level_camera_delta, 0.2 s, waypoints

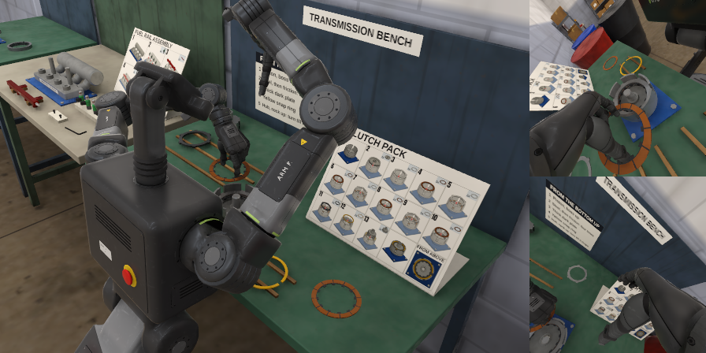R 44 441 1095, 0 100 -1, 72 1 69, 96, tips 15 -12 123, 21 106 124, 4 106 125, -13 107 122, -28 104 102. L -87 732 1152, 0 100 0, -62 0 78, 48, tips 6 4 124, 15 -77 127, 5 -40 64, -10 -38 59, -21 -38 54. Base. Camera 1713, 1 55 84, 100 -2 0

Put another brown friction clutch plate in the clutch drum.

R500500500500500500500 L511497448499507499540t498527487i500474497m500500500r500500499l501500500 B500500500
